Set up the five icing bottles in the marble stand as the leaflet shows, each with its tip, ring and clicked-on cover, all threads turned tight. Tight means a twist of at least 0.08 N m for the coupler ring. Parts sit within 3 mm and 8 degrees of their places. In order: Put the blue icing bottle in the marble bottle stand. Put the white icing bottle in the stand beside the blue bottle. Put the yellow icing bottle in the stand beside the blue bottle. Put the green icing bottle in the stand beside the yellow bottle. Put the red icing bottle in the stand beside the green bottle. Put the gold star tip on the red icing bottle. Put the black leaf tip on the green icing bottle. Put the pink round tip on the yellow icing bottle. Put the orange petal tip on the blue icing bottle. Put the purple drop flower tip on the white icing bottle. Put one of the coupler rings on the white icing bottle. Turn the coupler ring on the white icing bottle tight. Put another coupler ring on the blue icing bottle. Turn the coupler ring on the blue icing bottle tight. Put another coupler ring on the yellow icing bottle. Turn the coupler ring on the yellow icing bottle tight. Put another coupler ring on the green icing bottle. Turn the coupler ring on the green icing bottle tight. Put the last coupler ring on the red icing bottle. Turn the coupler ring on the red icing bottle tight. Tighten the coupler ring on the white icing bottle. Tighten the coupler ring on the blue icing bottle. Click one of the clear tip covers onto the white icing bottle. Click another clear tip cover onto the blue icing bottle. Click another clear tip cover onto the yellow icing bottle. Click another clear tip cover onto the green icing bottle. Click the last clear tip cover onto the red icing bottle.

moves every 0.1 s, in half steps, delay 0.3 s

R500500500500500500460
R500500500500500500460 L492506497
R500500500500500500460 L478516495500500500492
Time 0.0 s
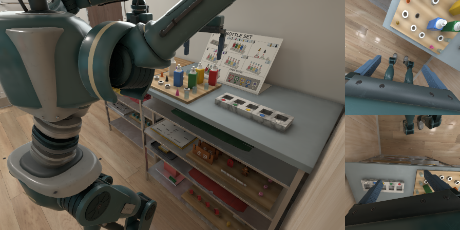C532 R524545424500600501413499549110e532485349 L462549487501600501587500451110e388509484

R500500500500500500460 L458532491
R500500500500500500464 L440548486500500500493
L429558480
L419562478498500501494
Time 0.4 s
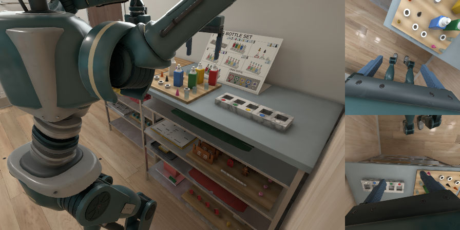C532 R524545424500600501413499549087e532485349 L459552486501600501587500451102e386509485

L417564479
L417566479498500501493
L416564477
L416564477498500501493
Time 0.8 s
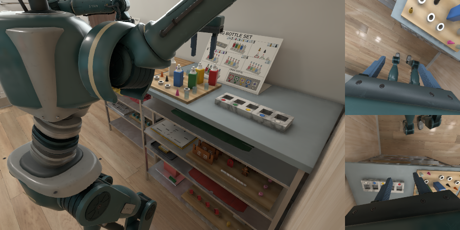C532 R524545424500600501413499549056e532485349 L443565482501600501587500451089e370515488

L417566479e420526480
L417564479498500501494
L416564477
L416564477501500502493
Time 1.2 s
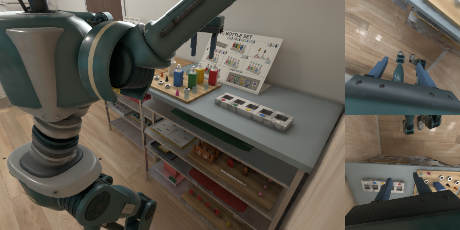C532 R524545424500600501413499549056e532485349 L424579478501600500587500451075e351524486

L417566479
L419564478
L429572476
L448582474
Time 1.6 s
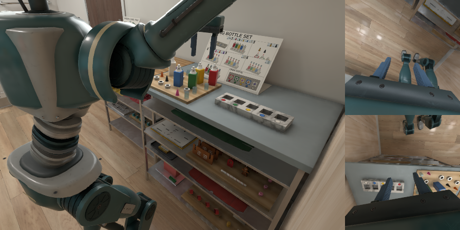C532 R524545424500600501413499549056e532485349 L406594473500600501587500451061e333530479

L463590473
L471596472
L475598470
L475600470e510526507
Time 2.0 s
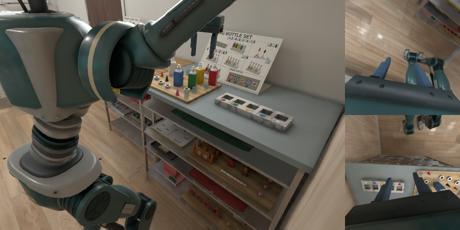C532 R524545424500600501413499549056e532485349 L392611468500600501587501451061e320536469

L476598472499500498500e516524510
L476598472e518532509
L475598470
L475600470
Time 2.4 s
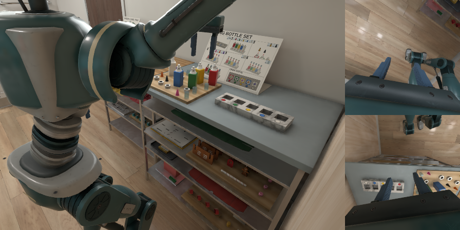C532 R524545424500600501413499549056e532485349 L386634461500600501587501451061e320543469

L476600472e518558496
L475598470
L475598470
L477598473
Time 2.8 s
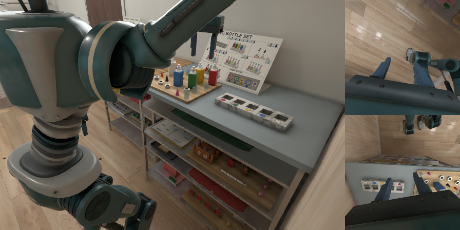C532 R524545424500600501413499549056e532485349 L381656455500600500587500451061e325552471

L479602474
L485602478
L489600481
L489602481500502500500
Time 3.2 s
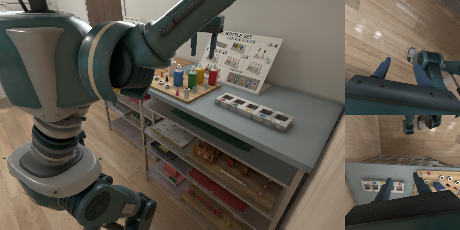C532 R524545424500600501413499549056e532485349 L376679449500600500587500451061e330565469

L492592482
L492576484
L493556490
L496536495
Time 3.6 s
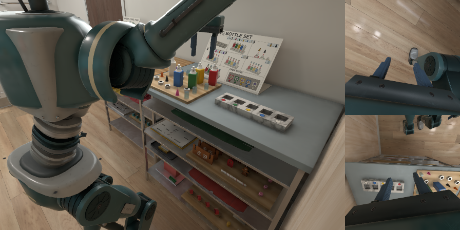C532 R524545424500600501413499549056e532485349 L373702444500600500587500451061e339581464

L499520498
L499506498
hold
hold
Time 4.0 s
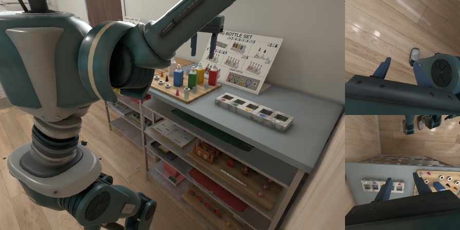C532 R524545424500600501413499549056e532485349 L372713442500600500587500451061e345590458

hold
B502502499
B506506495
B513511491
R499500503 B519516486
B525521482
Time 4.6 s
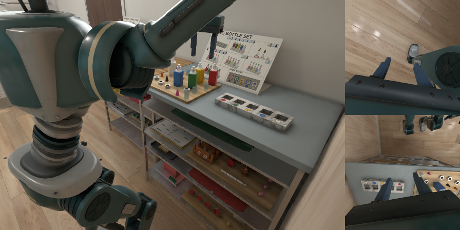C532 R524545424500600501413499549056e532485349 L372713442500600500587500451061e345590458

B530526479
B534529476
B537531474
B540533472
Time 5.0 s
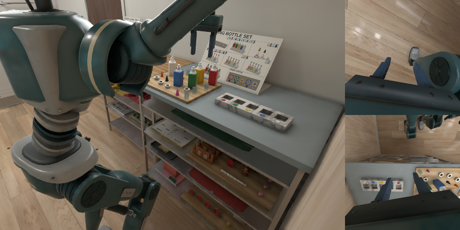C532 R524545430500600501415499553056e529485355 L373713454500600500585500447061e346590471

B541534471
B540534471
B539532473
B538531474
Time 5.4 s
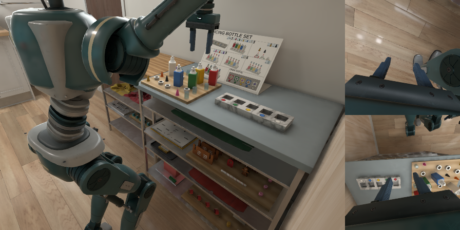C532 R524545442500600501420499559056e524485367 L376713478500600500580500441061e351590498

B535529475
B530526478
B525521482
B520517486
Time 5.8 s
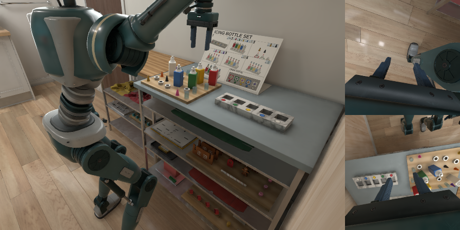C532 R526545455500600501425499566056e519485380 L381713504500600500575500434061e358590525

L500500500 B514512490
B507507494
hold
hold
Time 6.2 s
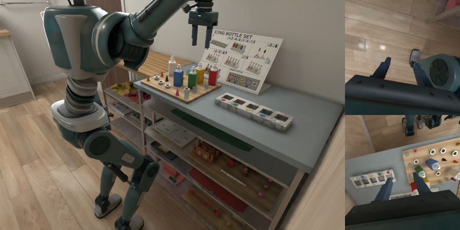C532 R528545464500600501429499570056e517485390 L386713521500600500571500430061e364590544

hold
hold
hold
hold
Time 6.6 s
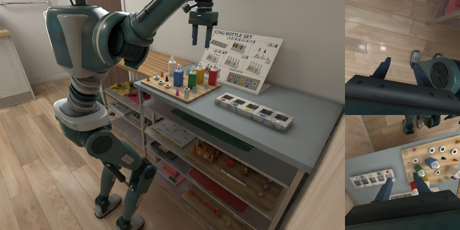C532 R528545465500600501430499571056e516485391 L387713524500600500570500429061e365590547

hold
R499500498500502500500
R500500496501506502500
R502498490503512505500
R503498483505520506500
R501498478507528510500
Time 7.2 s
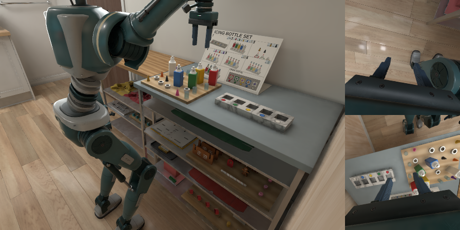C532 R528545465500600501431499573056e516485390 L387714524500600500570500429061e365590547

R499498474509532514500
R498500472508538518500
R495502469508542523500
R490502469510546526500e494538450
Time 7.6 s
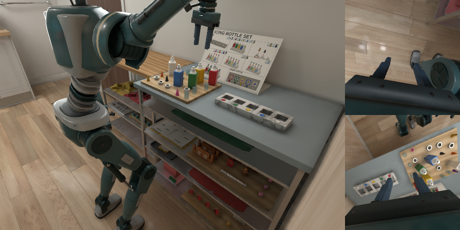C532 R528545461494600506444492583056e516487386 L387714524500600500570500429061e365590547

R485504474510550531500
R478506477508550536500
R472508482507548543500
R466508489508548549500
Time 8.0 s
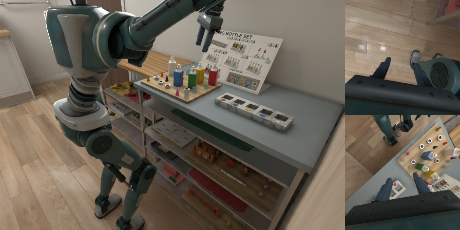C532 R527545454480596518477477595056e515495375 L387713524500600500570500429061e365590547

R461506496505544553500
R453502504500538557500
R447498514496530562500
R441494521492522563500e515592508
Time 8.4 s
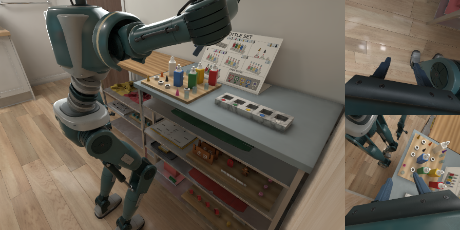C532 R520547451458583536523472593056e515511364 L387713524500600500570500429061e365590546

R447494523490514558500e524600524
R464504528489506543500e527588538
R481516535489500523500e529570548
R495526540488496508500e531554556
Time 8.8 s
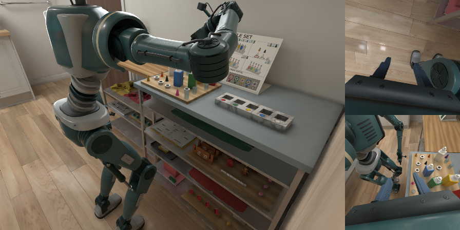C532 R508546454432559544550493586056e518532362 L387713524500600500570500429061e365590546

R502532546488496497500e531544565
R500534551487494491500e531532571
R495532555488492488500e531516571
R491528557488492484500e530504574
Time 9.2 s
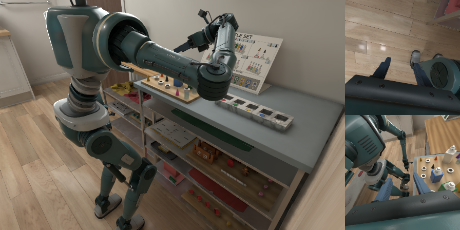C532 R505550462424552538550509586056e525548373 L387713524500600500570500429061e365590547

R490524558485492478500e529494581
R491520555484494475500e526484578
R491518555483494473500e522476576
R491516551484494470500e519464577
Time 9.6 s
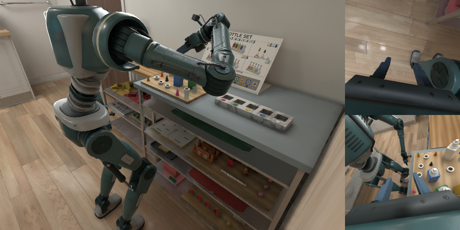C532 R503557475428563528545513588056e532553389 L387713524500600500570500429061e365590547

R495512546486496469500e513460571
R498510543487498467500e508456569
R501506539487498464500e505450562
R505504535490500465500e500448557
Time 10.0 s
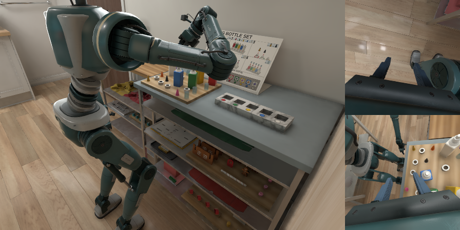C532 R501561487442580515544515588056e537547407 L387714524500600500570500429061e365590547

R508502532491500467500e498452552
R511498528491502467500e494452545
R513496523494502468500e493454537
R514496520495502471500e492458530
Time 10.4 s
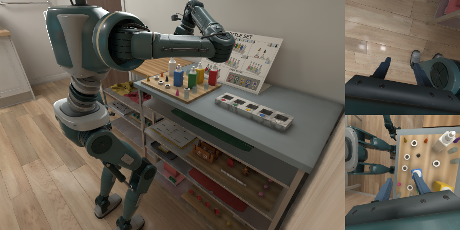C532 R502562495465594506547512587056e538537421 L387714524500600500570500429061e365590546

R512494516495502476500e491460524
R511494515497502479500e491466519
R510494511499502483500e493478514
R508494507499502487500e495482509
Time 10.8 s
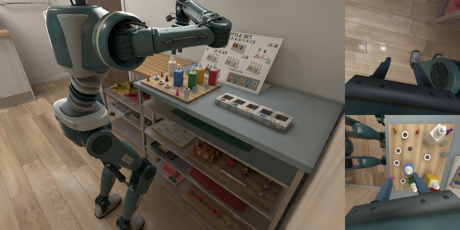C532 R505561500490599501551504586056e536524431 L387714524500600500570500429061e365590546

R506496504498502492500
R503498501
hold
hold
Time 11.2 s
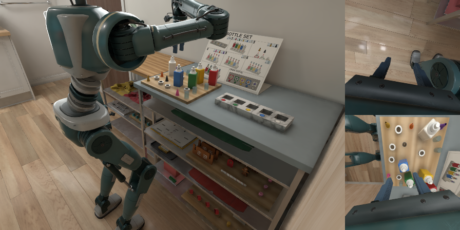C532 R507560502500600500552500585056e534520434 L387713524500600500570500429061e365590547

R500502500
R504514500
R507532501500498500500
R504556500
R500576500
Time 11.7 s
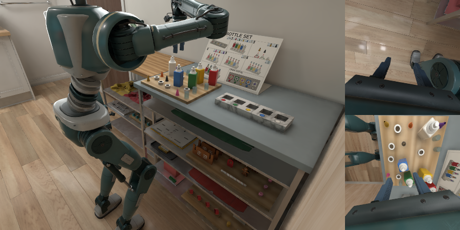C532 R507560502500600500552500585056e534520434 L387714524500600500570500429061e365590547

R499588498
R500592500
R500582500
R500566500
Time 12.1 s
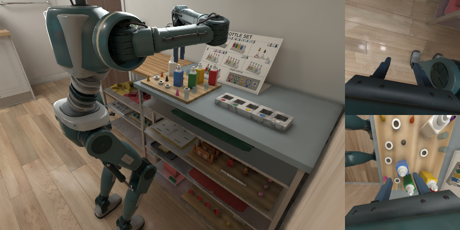C532 R508574502500600499552500586056e535526433 L387714524500600500570500429061e365590546

R499546498
R500528500
R500514500
hold
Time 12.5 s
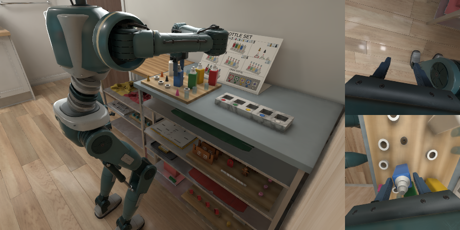C532 R508591502500600499552500586056e536535433 L387713524500600500570500429061e365590547

hold
R500498500502500499480
hold
hold
hold
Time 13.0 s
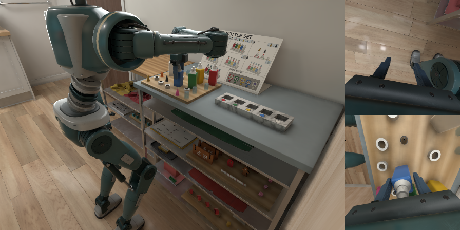C532 R508594502500600500552500586056e536537433 L387714524500600500570500429061e365590547

hold
hold
R500482500500500500493
R500460500500500500504
R500432500
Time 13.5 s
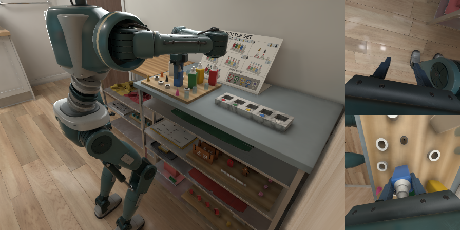C532 R508594502500600500552499586042e536537433 L387714524500600500570500429061e365590547

R500412500e498452501
R500402500
R504406498
R514420491498502501500
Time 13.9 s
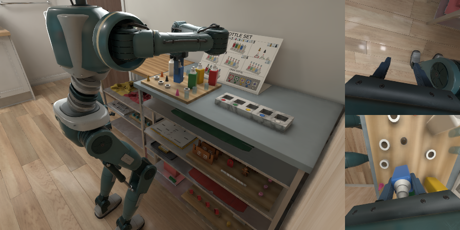C532 R508585502500600500552499586042e536533433 L387714524500600500570500429061e365590547

R524440480498504501500
R541460465500506500500
R558474453500506500500
R571492440500506500500
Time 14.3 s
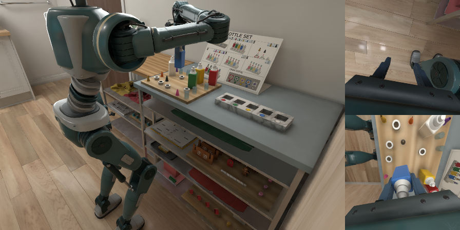C532 R509565501500600500552500585042e535523432 L387713524500600500570500429061e365591547

R581506433500506500500
R584516430500506500500e503512417
R582522431500506500500
R580526431499506498500
